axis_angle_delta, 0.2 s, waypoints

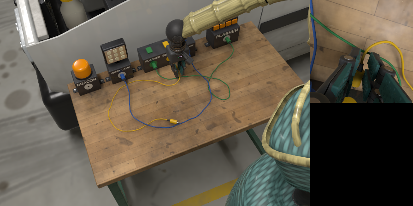R 750 -197 59, 5 -1 -100, 28 96 0, 16. Base. Camera 13 358 1148, 50 -28 -82, -60 -80 -9

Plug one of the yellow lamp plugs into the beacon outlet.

position: 2.0 -0.6 -0.4; rotation: -0.10 -0.96 -0.25 0.4; gripper: 0.0
base: 0.0 0.0 0.0
